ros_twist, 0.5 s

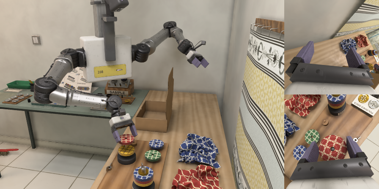R 583 -64 144, 67 13 -73, 19 -98 0, 79. L 318 531 382, 79 26 -55, 43 -88 20, 94. Base. Camera 1503 -349 706, -87 35 -34, 37 93 -1

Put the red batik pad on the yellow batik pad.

right_twist: {linear: {x: -0.001, y: 0.000, z: -0.020}, angular: {x: 0.00, y: 0.00, z: 0.00}}
right_gripper: {position: 0.071}
left_twist: {linear: {x: 0.000, y: 0.000, z: 0.000}, angular: {x: 0.00, y: 0.00, z: 0.00}}
left_gripper: {position: 0.094}
cmd_vel: {linear: {x: 0.000, y: 0.000}, angular: {z: 0.000}}
